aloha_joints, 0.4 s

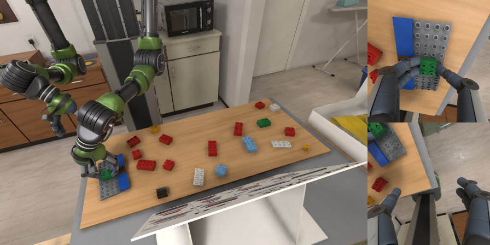R joints -1 -11 124 41 -102 109, 391 -142 122, 3 1 -100, -10 -100 -1, 112, tips 0 -66 146, 12 63 147, -12 63 147. L joints -24 17 77 29 -71 127, 544 -37 36, -2 4 -100, 28 -96 -5, 27, tips 0 21 144, 12 -23 146, -12 -24 146. Torso joints 728. Camera 941 231 547, -76 4 -64, 13 99 -9
[-0.420, 0.300, 1.352, 0.514, -1.244, 2.213, 0.22, 0.000, 0.021, 0.144, 0.012, -0.023, 0.146, -0.012, -0.024, 0.146, -0.023, -0.186, 2.163, 0.718, -1.781, 1.908, 0.89, 0.000, -0.066, 0.146, 0.012, 0.063, 0.147, -0.012, 0.063, 0.147, 0.728]

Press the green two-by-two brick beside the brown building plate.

[-0.406, 0.286, 1.448, 0.508, -1.316, 2.250, 0.25, 0.000, 0.023, 0.144, 0.012, -0.025, 0.146, -0.012, -0.025, 0.146, -0.050, -0.263, 2.203, 0.744, -1.856, 1.311, 0.65, 0.000, -0.049, 0.146, 0.012, 0.046, 0.147, -0.012, 0.046, 0.147, 0.728]
